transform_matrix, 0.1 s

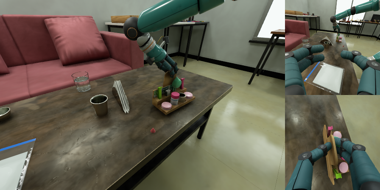R 471 -477 140, -32 -61 -73, -95 19 26, 0, tips 0 -9 144, 12 8 147, -12 6 146. L 480 274 267, 11 -99 -6, -99 -11 4, 34, tips 0 26 130, 12 -25 131, -12 -25 130. Base. Head -39 32. Camera 154 -57 340, 66 -54 -52, -63 -78 0
right matrix: 0.021 -0.947 -0.320 0.471 -0.774 0.187 -0.605 -0.477 0.633 0.261 -0.729 0.140; gripper: 0.000; thumb: 0.000 -0.009 0.144; index: 0.012 0.008 0.147; middle: -0.012 0.006 0.146
left matrix: 0.047 -0.993 0.108 0.480 -0.058 -0.110 -0.992 0.274 0.997 0.041 -0.063 0.267; gripper: 0.034; thumb: 0.000 0.026 0.130; index: 0.012 -0.025 0.131; middle: -0.012 -0.025 0.130
base: 0.000 0.000 0.000
head: -0.680 0.551

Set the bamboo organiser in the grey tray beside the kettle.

right matrix: 0.021 -0.946 -0.323 0.471 -0.776 0.189 -0.602 -0.477 0.631 0.263 -0.730 0.159; thumb: 0.000 0.015 0.131; index: 0.012 -0.011 0.137; middle: -0.012 -0.014 0.136
left index: 0.012 -0.026 0.131
